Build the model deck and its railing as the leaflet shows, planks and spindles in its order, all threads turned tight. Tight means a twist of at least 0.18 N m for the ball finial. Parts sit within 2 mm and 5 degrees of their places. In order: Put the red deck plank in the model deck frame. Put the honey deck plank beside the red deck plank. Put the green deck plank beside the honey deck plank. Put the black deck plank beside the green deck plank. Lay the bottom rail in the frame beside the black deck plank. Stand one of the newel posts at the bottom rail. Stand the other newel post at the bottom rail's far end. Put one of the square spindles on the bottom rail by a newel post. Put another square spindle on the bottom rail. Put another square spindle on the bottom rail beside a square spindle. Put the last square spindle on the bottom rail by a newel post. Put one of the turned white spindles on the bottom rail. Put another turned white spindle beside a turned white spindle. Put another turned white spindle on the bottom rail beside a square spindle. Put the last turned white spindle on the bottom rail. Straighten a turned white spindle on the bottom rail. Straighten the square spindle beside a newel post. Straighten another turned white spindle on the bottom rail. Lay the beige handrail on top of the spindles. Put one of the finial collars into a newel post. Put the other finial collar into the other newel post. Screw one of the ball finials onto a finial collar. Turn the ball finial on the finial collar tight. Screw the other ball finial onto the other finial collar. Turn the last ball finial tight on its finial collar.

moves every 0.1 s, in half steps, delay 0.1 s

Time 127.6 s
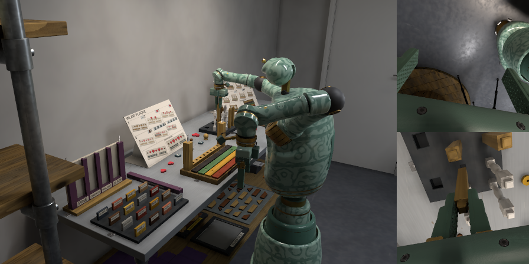C521 R534671815500600500585500447015e597622780 L537649521500600500530500595110e609581534

R500452498500490500500
R498426496500484500500
R499406492500480500500
R497398486500476500500
R494398477500474498500
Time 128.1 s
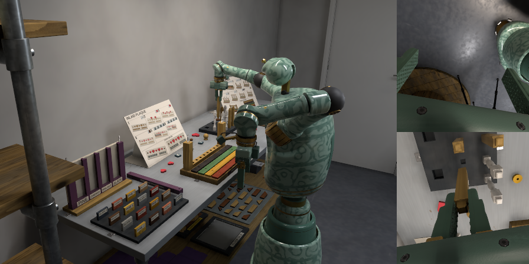C521 R533656814500600500590501457015e595615779 L537649521500600500530500595110e609581534

R488410459500474498500
R481426438500472500500
R475456419500474500500
R472486405498478500500
R469500399498478500500
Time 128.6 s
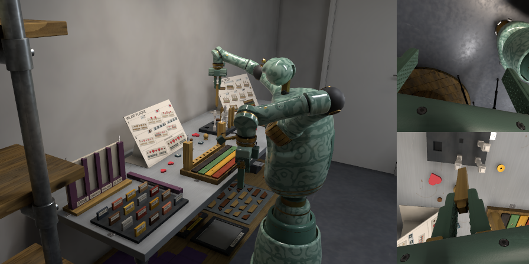C521 R530635801500600501598501481015e593603775 L537649521500600500530500595110e609581534

R469502397498478500500
R469500397498478500500
R469500397498478500500
R469500397498478500500
R469502397498478500500
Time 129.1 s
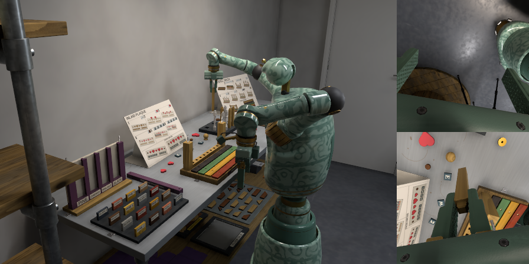C521 R522634773500600501600500502015e590603773 L537649521500600500530500595110e609581534

R469502397498478502500
R469500397498478502500
R469500397498478500500
R469500397500478500500
R469500397500480500500
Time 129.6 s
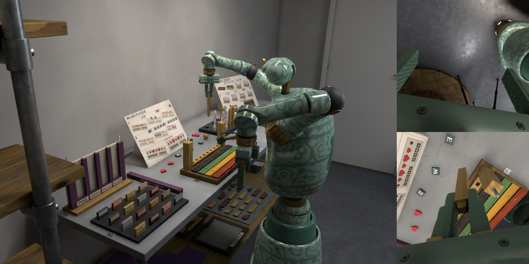C521 R514634745500600501597500523015e579602767 L537649521500600500530500595110e609581534

R469500399498480502500
R471500399498478502500
R471500399498478500500
R471498399500478500500
R471500399500478502500
